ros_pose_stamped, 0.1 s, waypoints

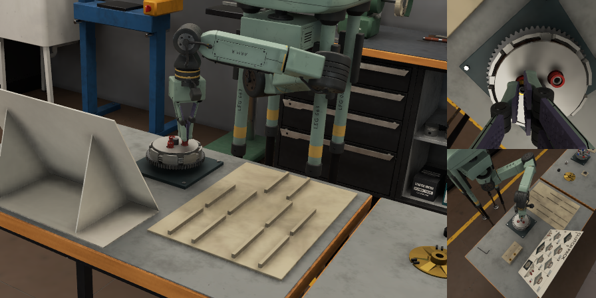R 612 -31 96, 0 1 -100, 77 -63 -1, 5. Base. Camera 1826 771 655, -80 -45 -38, -51 86 5
pose: {position: {x: 0.6121, y: -0.0305, z: 0.0963}, orientation: {x: -0.904, y: -0.428, z: 0.000, w: 0.003}}
gripper: {position: 0.0047}
base: {forward: 0.0000, left: 0.0000, turn_left: 0.000}

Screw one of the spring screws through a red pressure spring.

pose: {position: {x: 0.6133, y: -0.0302, z: 0.0953}, orientation: {x: -0.999, y: -0.053, z: 0.000, w: -0.003}}
gripper: {position: 0.0000}
base: {forward: -0.0003, left: 0.0000, turn_left: 0.000}
